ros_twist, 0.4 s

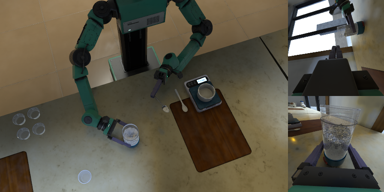R 653 -251 60, 65 72 -24, 74 -67 0, 74. L 513 -91 163, 70 -71 7, 14 4 -99, 2. Camera 1028 -317 1363, -40 14 -91, 33 94 0

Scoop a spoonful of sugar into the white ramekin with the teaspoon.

right_twist: {linear: {x: 0.000, y: 0.001, z: 0.000}, angular: {x: 0.00, y: 0.00, z: 0.00}}
right_gripper: {position: 0.068}
left_twist: {linear: {x: -0.045, y: 0.183, z: -0.050}, angular: {x: 0.01, y: 0.01, z: 0.00}}
left_gripper: {position: 0.000}
